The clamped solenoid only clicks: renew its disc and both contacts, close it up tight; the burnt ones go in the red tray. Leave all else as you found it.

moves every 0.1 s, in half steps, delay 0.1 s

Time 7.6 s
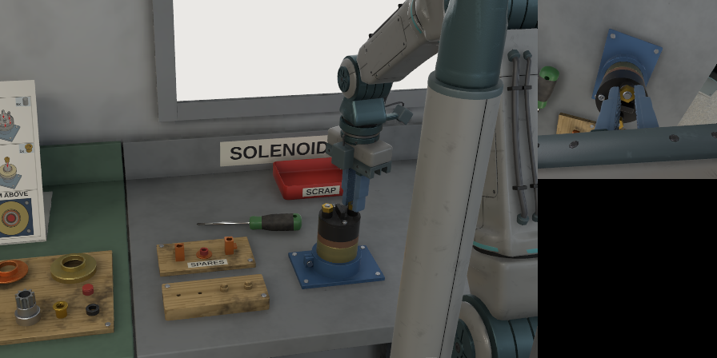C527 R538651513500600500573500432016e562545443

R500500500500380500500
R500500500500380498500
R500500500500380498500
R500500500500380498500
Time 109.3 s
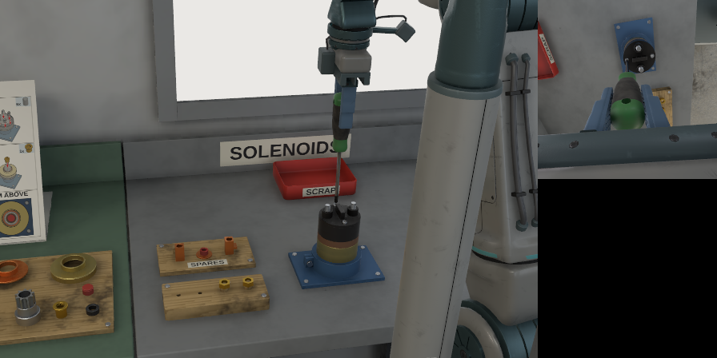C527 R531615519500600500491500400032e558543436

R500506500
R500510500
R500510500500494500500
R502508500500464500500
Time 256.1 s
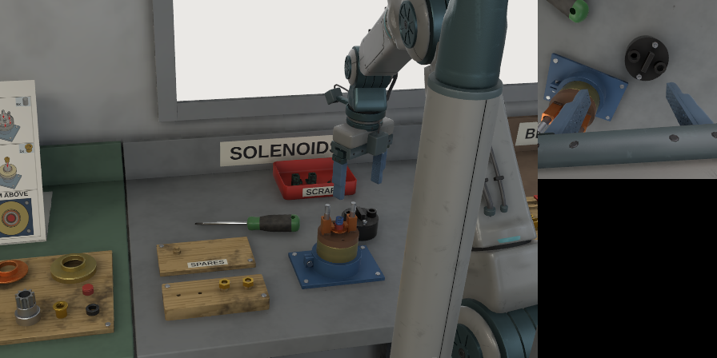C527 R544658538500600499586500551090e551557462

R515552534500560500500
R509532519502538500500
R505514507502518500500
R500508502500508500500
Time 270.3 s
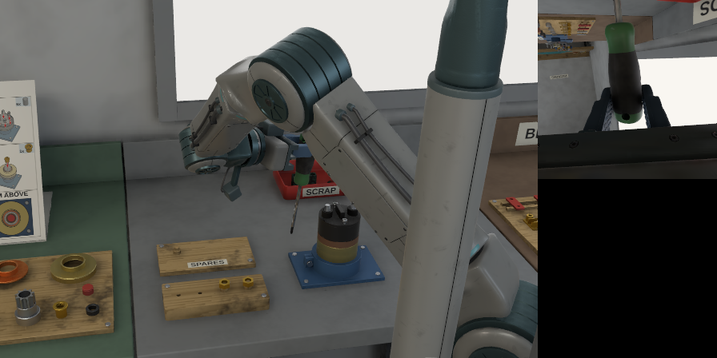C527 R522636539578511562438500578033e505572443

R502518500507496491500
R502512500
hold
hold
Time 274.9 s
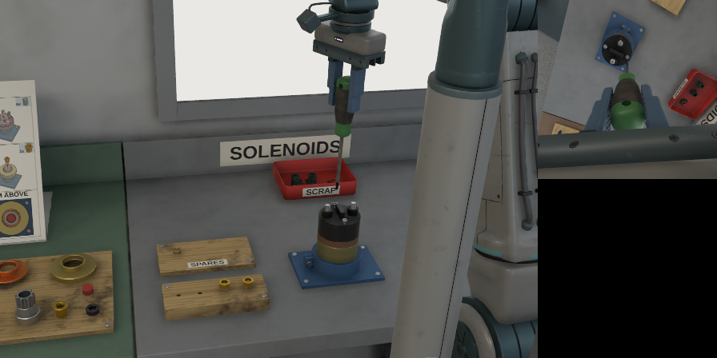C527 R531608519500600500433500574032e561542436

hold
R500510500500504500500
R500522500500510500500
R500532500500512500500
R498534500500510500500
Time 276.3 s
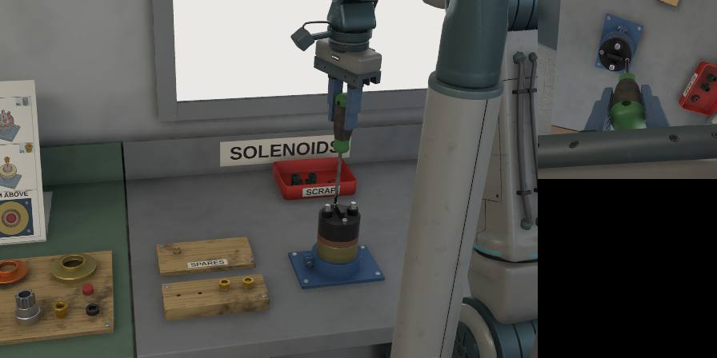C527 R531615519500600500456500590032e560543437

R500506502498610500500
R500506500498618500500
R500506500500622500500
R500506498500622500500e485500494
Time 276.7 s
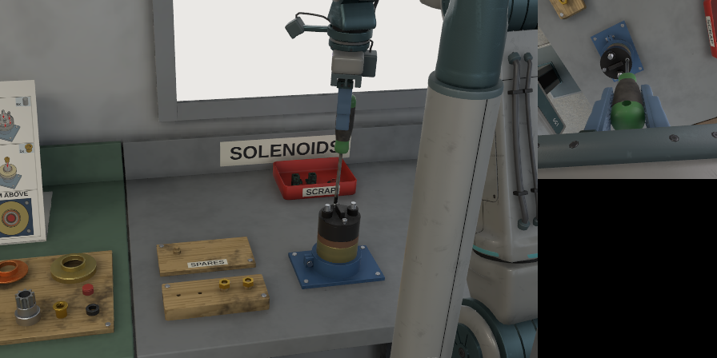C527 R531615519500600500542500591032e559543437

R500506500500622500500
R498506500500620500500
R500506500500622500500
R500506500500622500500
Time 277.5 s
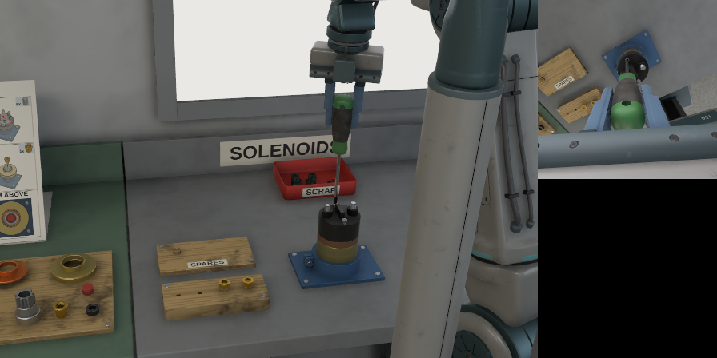C527 R531616518500600500591500459032e555543435

R500506502500622500500
R500506500500620500500
R500506500500622500500
R498506500500622500500
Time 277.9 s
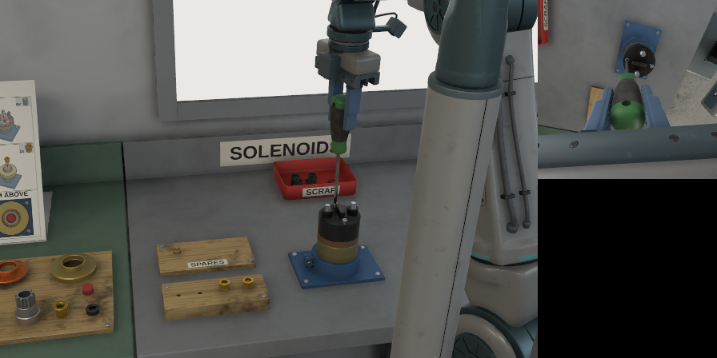C527 R531616519500600500522500402032e554543435

R498506502500622500500
R498506502500620500500
R500506502500618500500
R500506500500608500500
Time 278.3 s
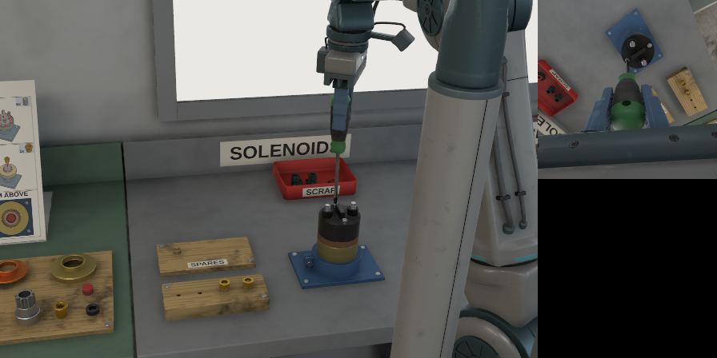C527 R531616519500600499444500417032e552543435

R500506500500590500500e483502496
R500504500500554500500
hold
hold
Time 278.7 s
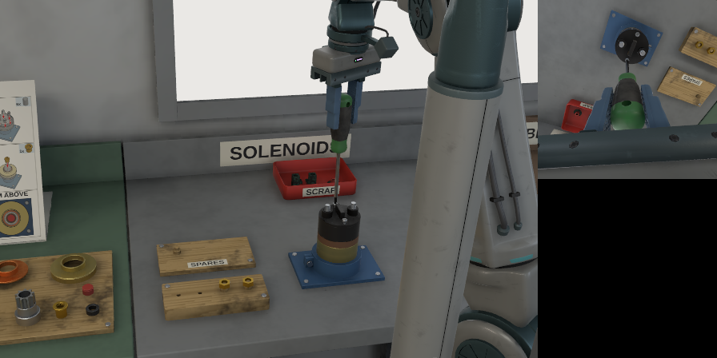C527 R531616519500600500421500439032e550543434

hold
R500496500
R500490498500494500500
R502490498500464500500
R502494500500430500500
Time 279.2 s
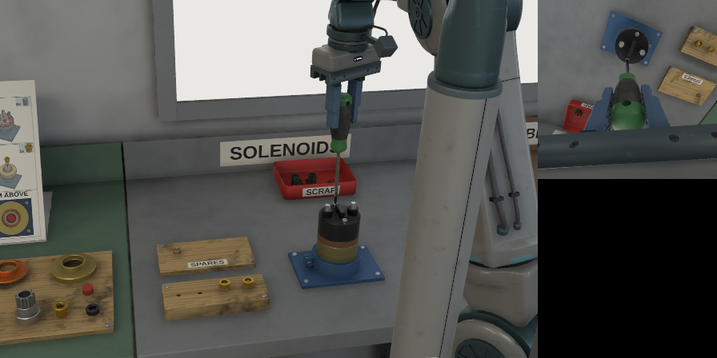C527 R531615519500600500423500437032e550543434

R500498502500402500500
R500498502500388500500
R502498500500382500500
R502498500500380500500
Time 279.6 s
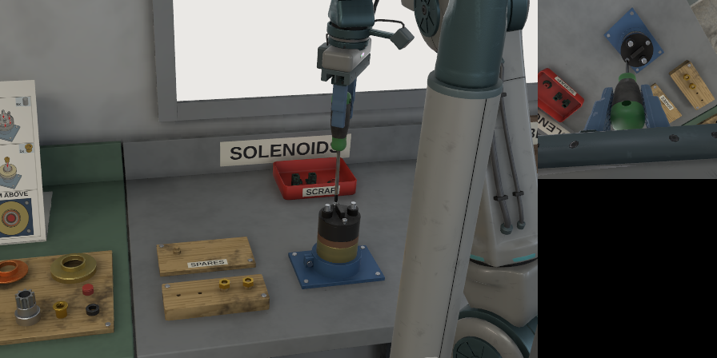C527 R531614519500600499480499402032e552543435

R500500500500380500500
R500500500500380500500
R500500500500380500500
R500500500500380500500
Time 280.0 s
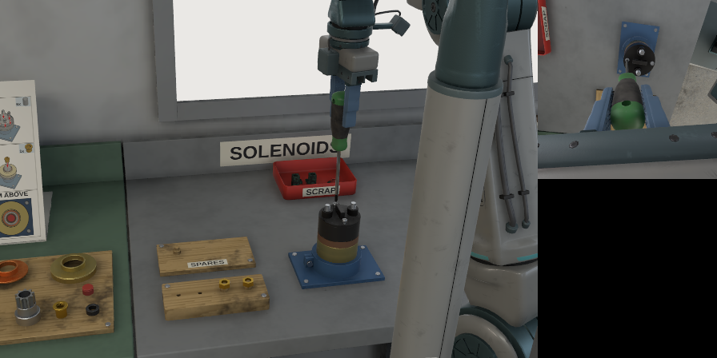C527 R531614519500600500567499426032e554543435

R500500500500380500500
R500500500500380500500
R500500500500380500500
R500498500500380500500
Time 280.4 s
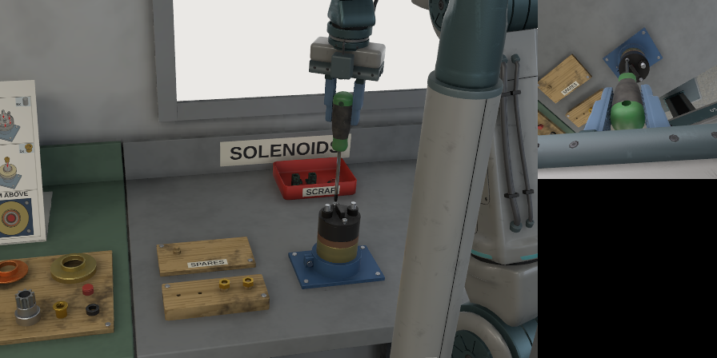C527 R531614519500600500599500489032e556543436

R500498500500380500500
R500498500500380500500
R500500500500380500500
R500500500500380500500
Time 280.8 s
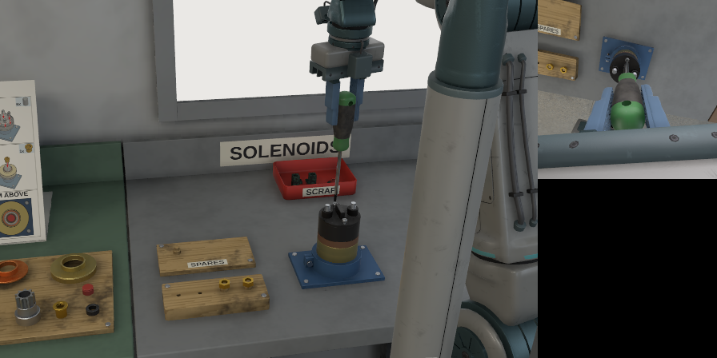C527 R531614519500600500568500573032e558543436

R500500500500380500500
R500500500500380500500
R500500500500380500500
R500500500500380500500
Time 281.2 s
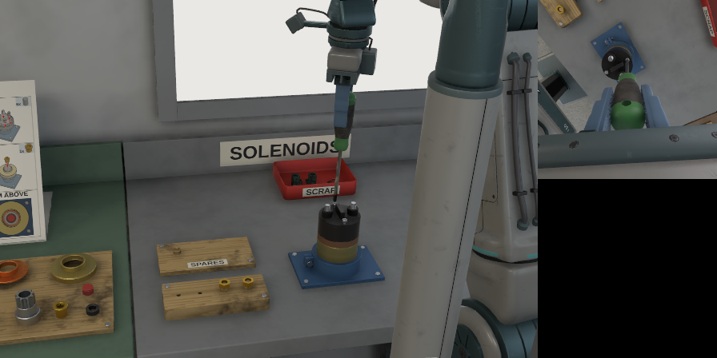C527 R531614519500600499503501600032e559543437

R500498500500390500500
R500500500500406500500
R500504498500440500500
R500508500
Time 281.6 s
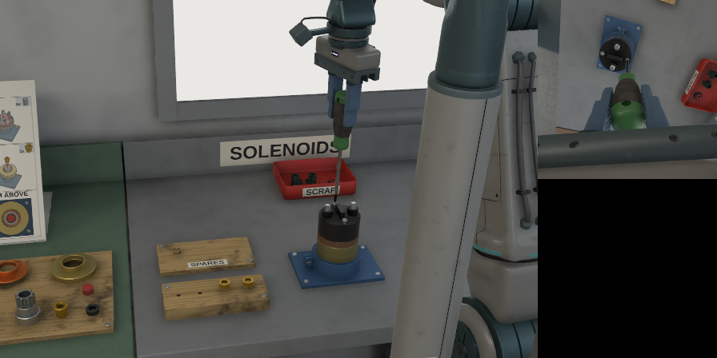C527 R531614519500600499437501577032e561543438

R500508500
R500510500500506500500
R500508498500536500500e491500495
R500506498500572500500
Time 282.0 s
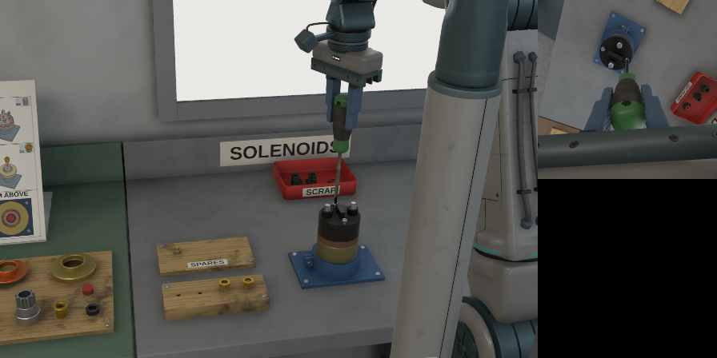C527 R531616519500600500439500579032e560543437

R500506500500600500500
R500506502498614502500
R500506502500620502500
R500506500500622500500
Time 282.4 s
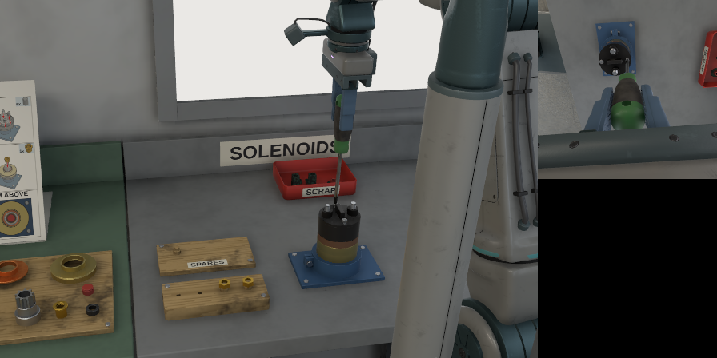C527 R531616519500600499498501600032e559543437

R498506500500622500500
R500506502500622502500
R500506502500622502500
R500506500500622500500
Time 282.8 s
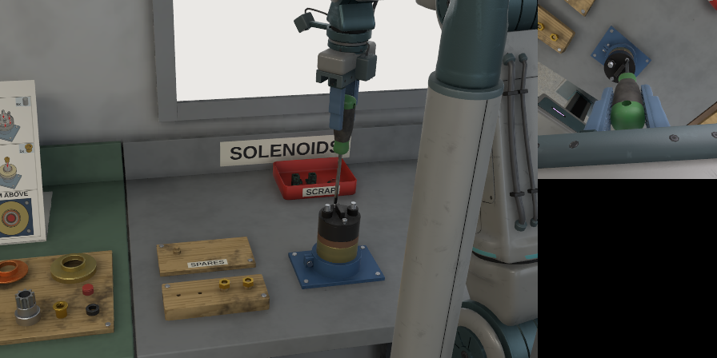C527 R531616519500600499572500569032e557543437

R500506500500622500500
R500506502500622500500
R500506502500624500500
R500506500500624500500
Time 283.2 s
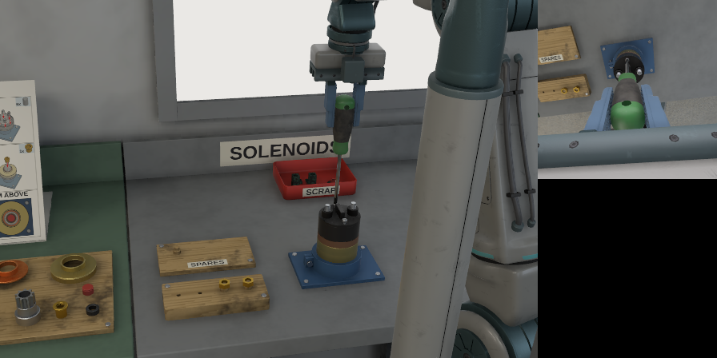C527 R531616519500600499600500494032e556543436

R500506500502622500500
R500506500502622500500
R500506502500622500500e483502496
R500506502500622500500
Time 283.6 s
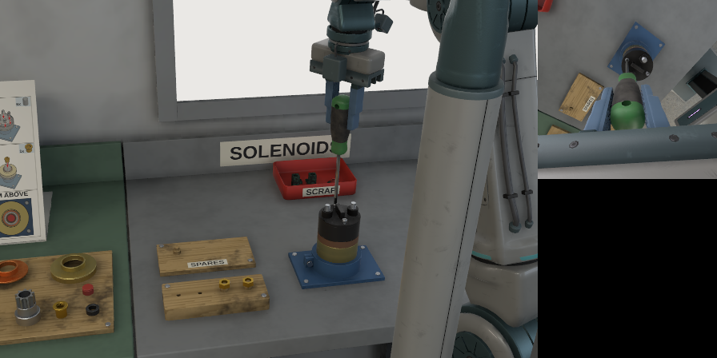C527 R531616519500600499554499416032e554543435

R500506500500622500500
R500506500500622500500
R502506500500622500500
R500506500500620500500
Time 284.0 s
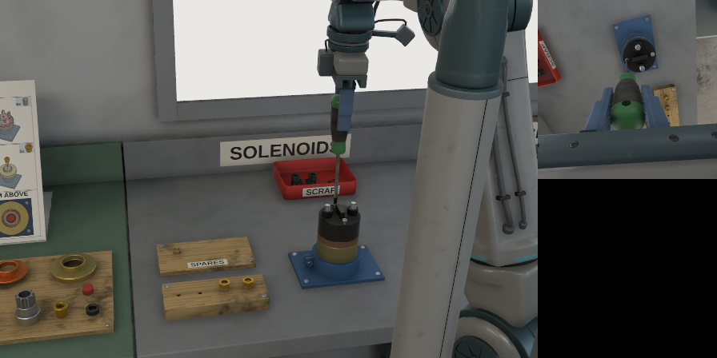C527 R531616519500600499475499403032e552543435

R500506500500612498500
R500506500500598498500
R500506500500562500500
R500506500500526500500
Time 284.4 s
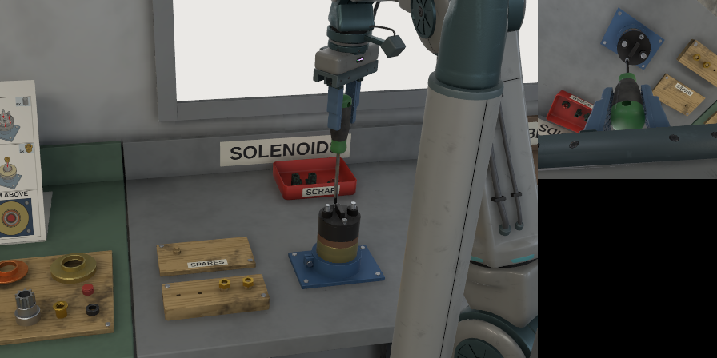C527 R531616519500600500424500435032e550543434

hold
R500506500
hold
R500500500
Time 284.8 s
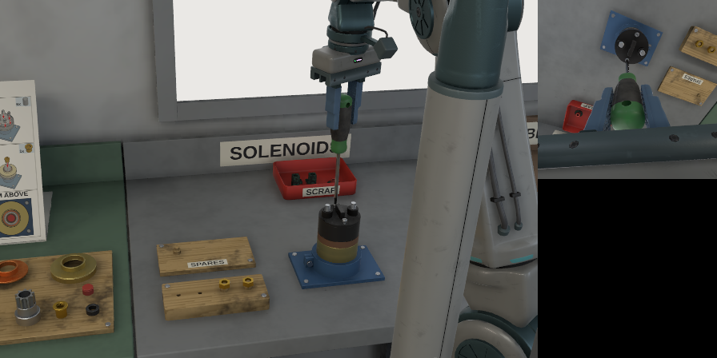C527 R531616519500600500421500439032e550543434

R500492500
R500488500500482500500
R502490498500448500500
R502496500500414500500
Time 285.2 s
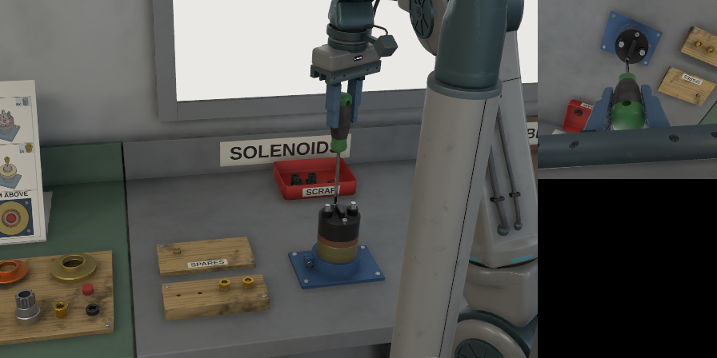C527 R531614519500600500426500433032e551543434

R502500502500392500500
R500500502500384500500
R500500500500380500500
R500498500500380500500
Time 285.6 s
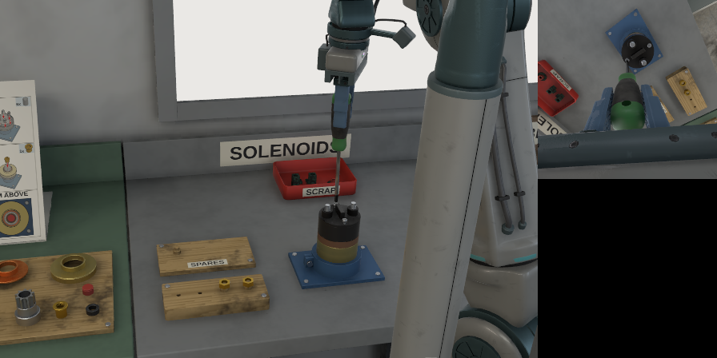C527 R531614519500600499490499400032e553543435

R500498500500380500500
R500498500500380500500
R500500500500380500500
R500500500500380500500
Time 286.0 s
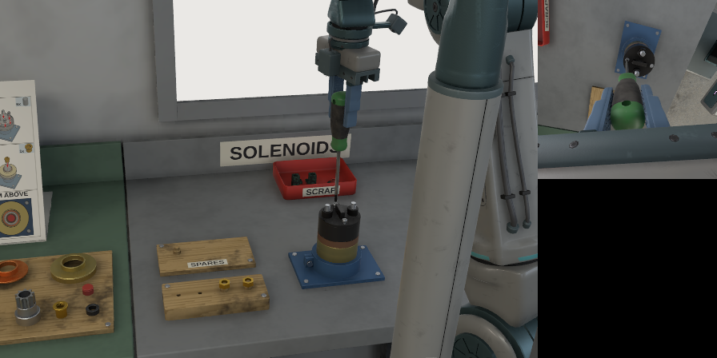C527 R531614519500600500567500426032e555543435

R502500500500380500500
R500500500500380500500
R500500500500380500500
R500500500500380500500
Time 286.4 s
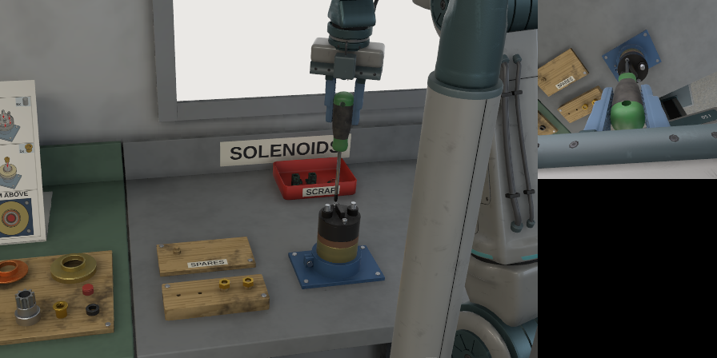C527 R531614519500600500600500499032e557543436

R500500500500380500500
R500500500500380500500
R500498500500380500500
R500498500500380500500e500500502
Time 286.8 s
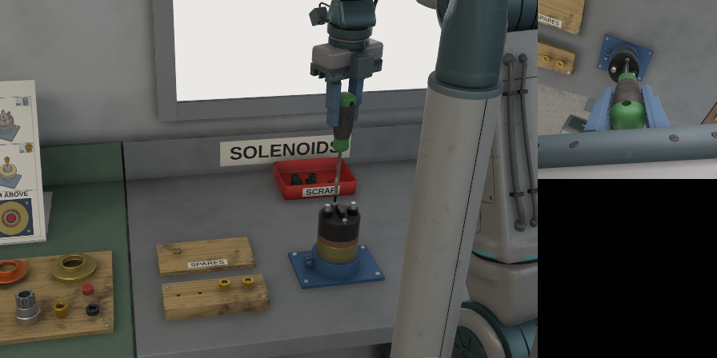C527 R531614519500600500568500573032e558543436

R500498500500380500500
R498500500500380500500
R500500500500380500500
R500500500500384500500
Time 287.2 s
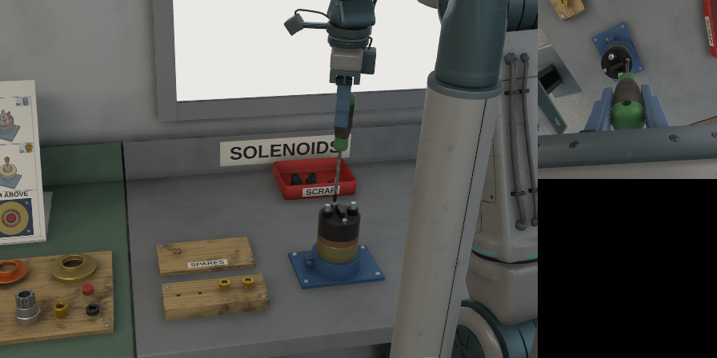C527 R531614519500600499482501598032e559543437

R500500498502394500500
R500502500502422500500
R502504500500460500500
R500508500
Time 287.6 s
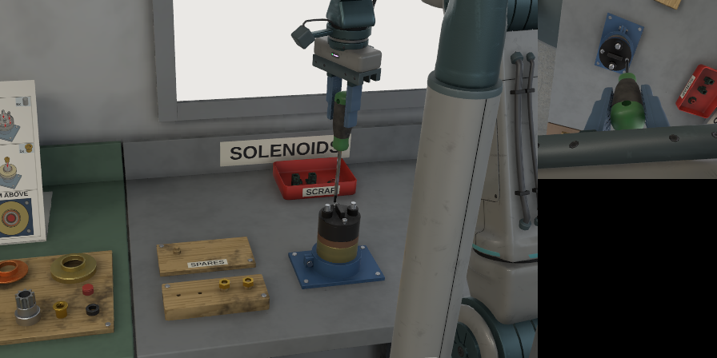C527 R531615519500600500434500575032e560543437

R500510500
R500508498500520500500
R500506500500554500500
R500506500500586500500
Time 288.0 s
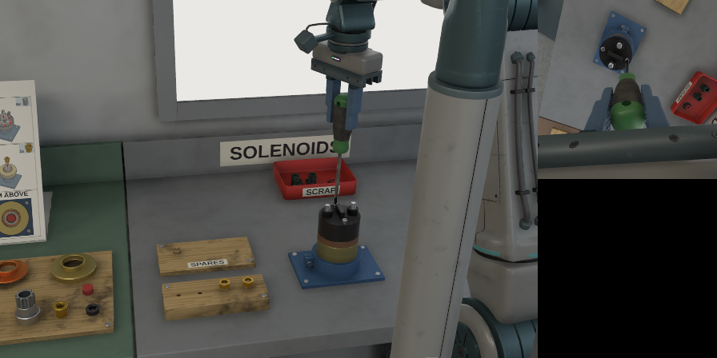C527 R531616519501600500445500583032e560543437

R500506500500608500500
R500506500500618500500
R500506502500622502500
R500506502498622502500
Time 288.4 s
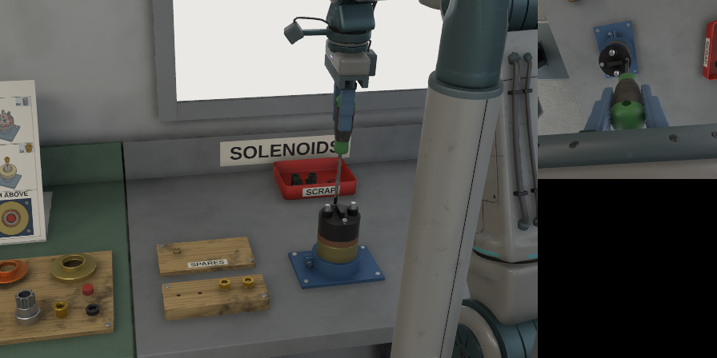C527 R531616519501600500508500600032e558543437

R500506502500622500500
R498506500500622500500
R500506500500622500500
R500506502500622502500
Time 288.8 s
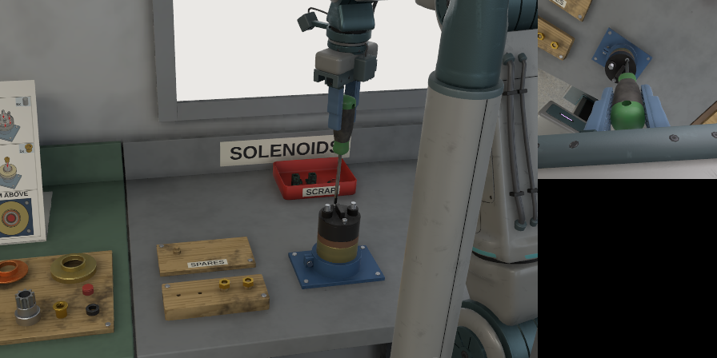C527 R531616519501600499579500562032e557543436

R500506502500622500500
R500506500500622500500
R500506500500622500500e485500494
R500506500502622500500
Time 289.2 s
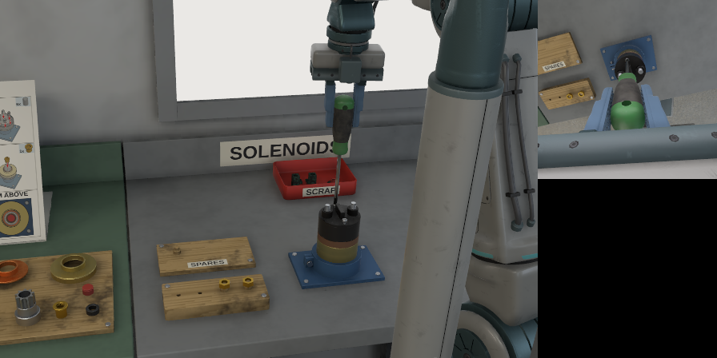C527 R531616519500600499599500483032e555543436

R500506500500622500500
R500506500500622500500
R502506502500624500500
R500506500500624500500
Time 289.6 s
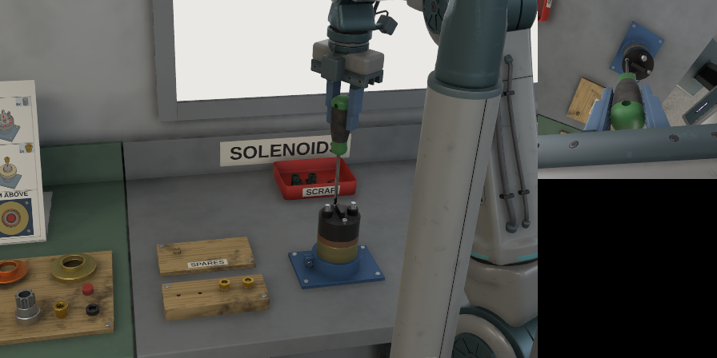C527 R531616519500600499554500416032e553543435

R500506500500622498500
R500506500500622500500
R500506500500622500500
R500506500500616500500
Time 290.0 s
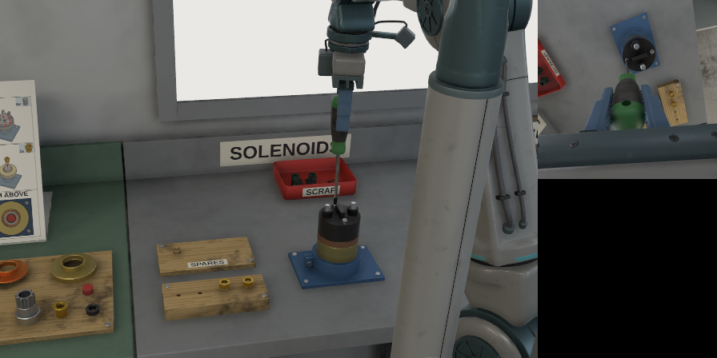C527 R531616519500600500464499407032e551543435

R500506500500606498500
R500506500500580498500
R500506500500544500500
hold
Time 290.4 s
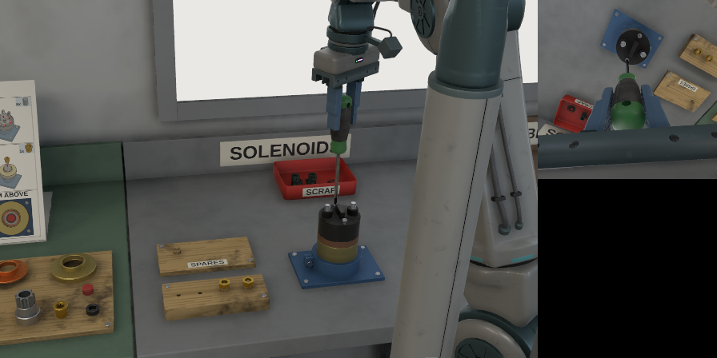C527 R531616519500600500421500439032e550543434

hold
hold
R500496500
R500490500500494500500
R500488500500464500500
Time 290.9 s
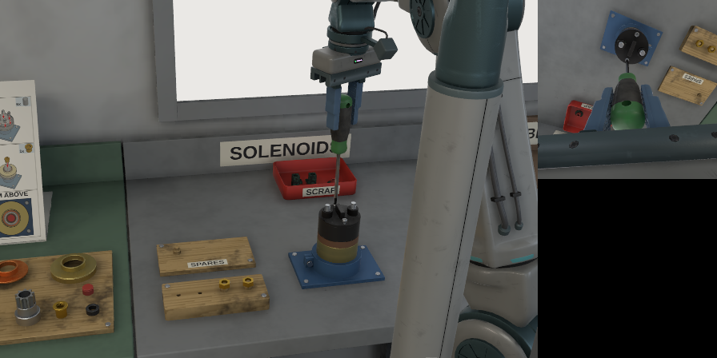C527 R531616519500600500420500439032e550543434

R502494500500428500500
R502498500500402500500
R500500500500388500500
R500498500500382500500
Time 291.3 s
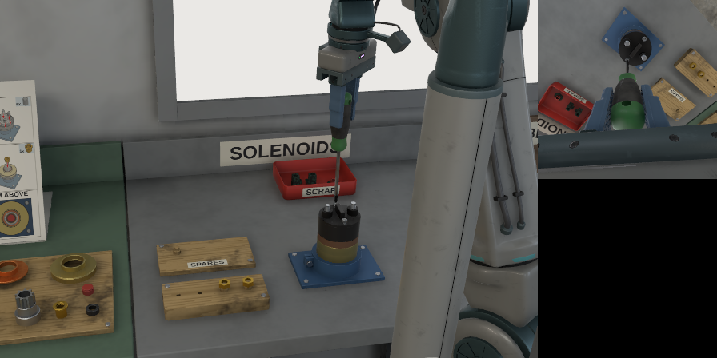C527 R531615519500600500460500408032e552543434

R500500502500380500500
R500500502500380500500
R500500500500380500500
R500498500500380500500
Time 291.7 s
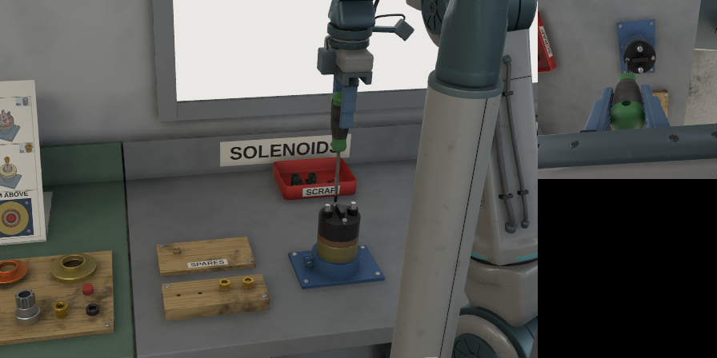C527 R531615519500600499550500413032e554543435

R502498500500380500500
R500500500500380500500
R500500500500380500500e502500500
R500500500500380500500
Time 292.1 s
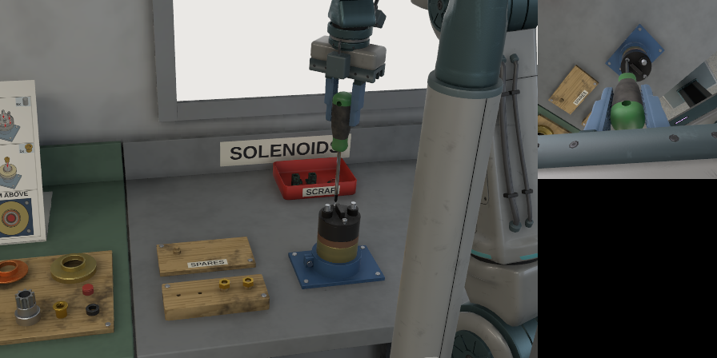C527 R531615519500600499595500468032e555543436

R500500500500380500500
R500500500500380500500
R500498500500380500500
R500498500500380500500
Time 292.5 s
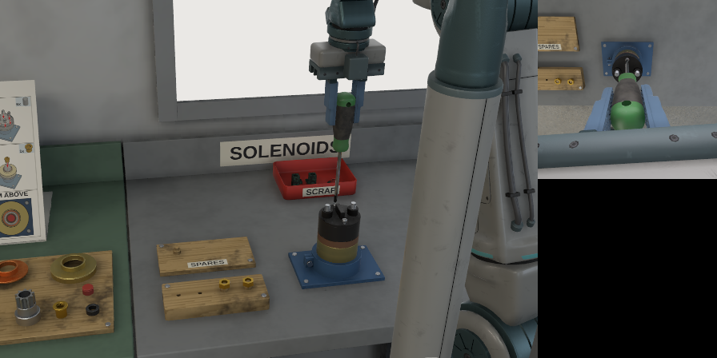C527 R531615519500600499587500548032e557543436

R500500500500380500500
R500500500500380500500
R500500500500380500500
R500498500500380500500
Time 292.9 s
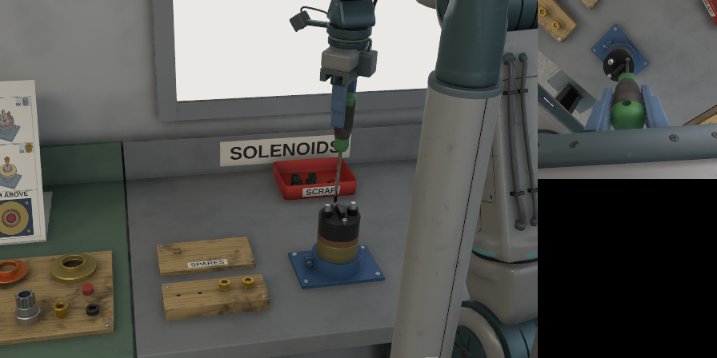C527 R531615519500600499513501599032e558543437

R500500500500380500500
R500500500500388500500
R500500498500404502500
R500502498500442502500
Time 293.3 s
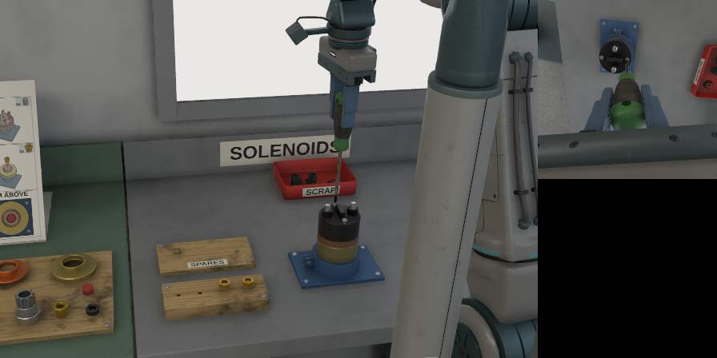C527 R531615519501600499447501585032e560543437

R502506500500476500500
R500510500
R500510500500506500500
R500508498500536500500
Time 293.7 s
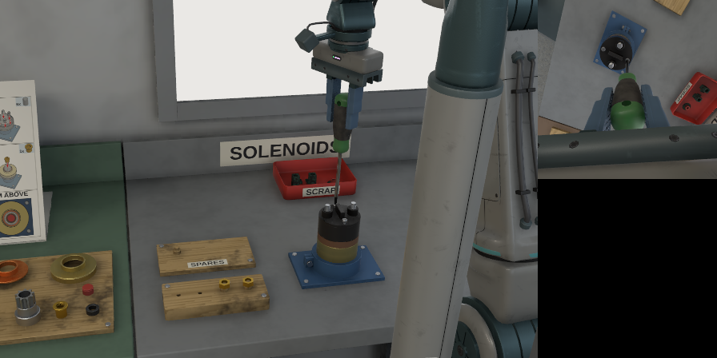C527 R531616519501600499433501574032e560543437

R500506500500572500500
R500506500498600500500
R500506502498614500500
R500506500500620500500
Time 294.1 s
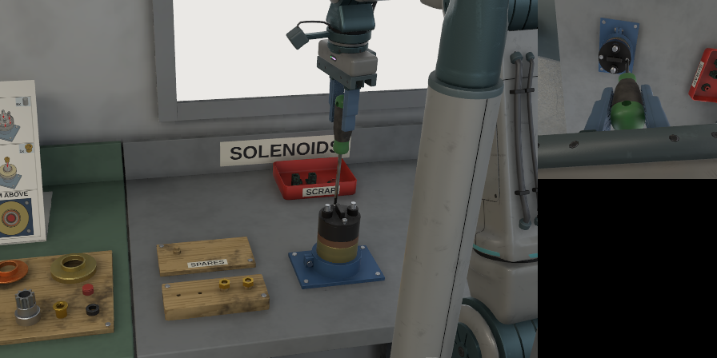C527 R531616519500600500477500597032e559543437

R500506500500622500500
R500506500500622500500e485502496
R500506502500622502500
R500506502500622500500
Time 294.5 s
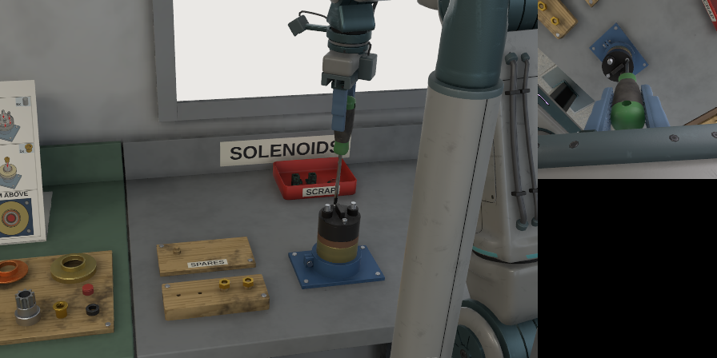C527 R531616519500600499556500583032e557543436

R500506502500622500500
R500506502500622500500
R500506500500622500500
R500506500500624500500
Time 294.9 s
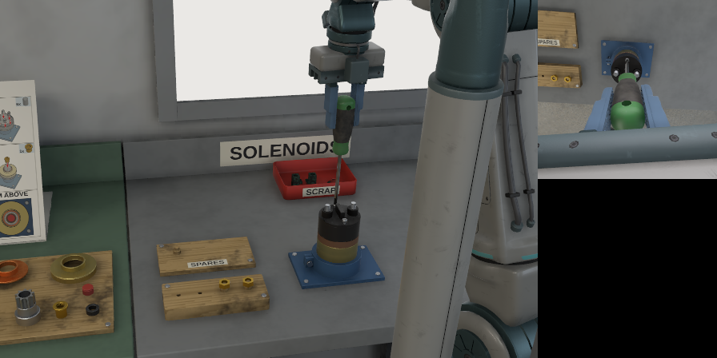C527 R531616519500600499599500515032e555543436

R500506500500624500500
R500506500500622500500
R500506500500622500500
R500506500500622500500
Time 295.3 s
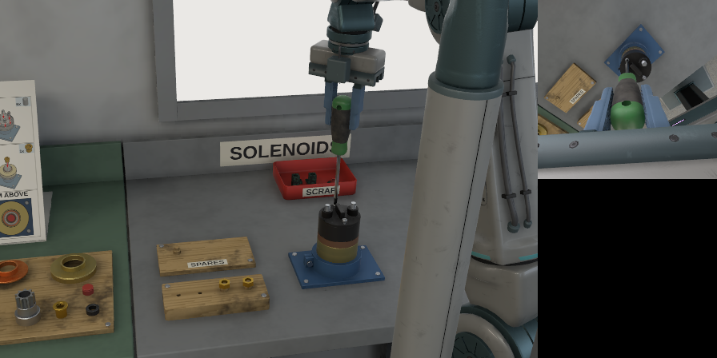C527 R531616519500600499577499437032e554543436

R500506500500622500500
R500506500500622500500
R500506500500622500500
R500506500500622500500e481502495
